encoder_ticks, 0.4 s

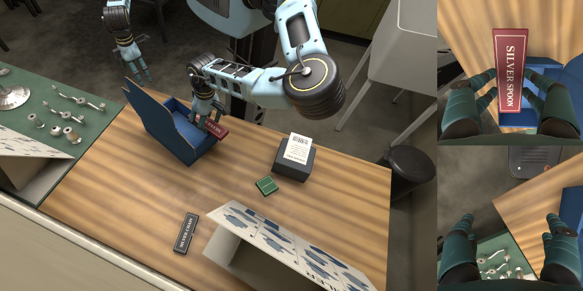R joints 24 56 -52 129 52 -93 -31, 332 -202 128, 0 0 -100, -2 100 0, 112, tips 19 -66 131, 19 66 131, -19 66 131, -19 -66 131. L joints 85 60 -120 140 60 -71 -84, 274 178 136, 0 1 -100, 98 17 0, 39, tips 19 27 131, 19 -28 131, -19 -27 131, -19 28 131. Torso joints 791. Base. Camera 567 593 776, -35 -42 -84, -77 63 0
2322,2685,1461,3517,2643,986,1692,112,19,-66,131,19,66,131,-19,66,131,-19,-66,131,3013,2727,679,3642,2735,1242,1097,39,19,27,131,19,-28,131,-19,-27,131,-19,28,131,791,0,0,2048

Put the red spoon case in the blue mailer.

2325,2678,1458,3518,2639,978,1697,112,19,-65,131,19,66,131,-19,66,131,-19,-66,131,3014,2737,676,3645,2731,1245,1090,24,19,15,128,19,-9,125,-19,-7,125,-19,8,125,791,11,-28,2022
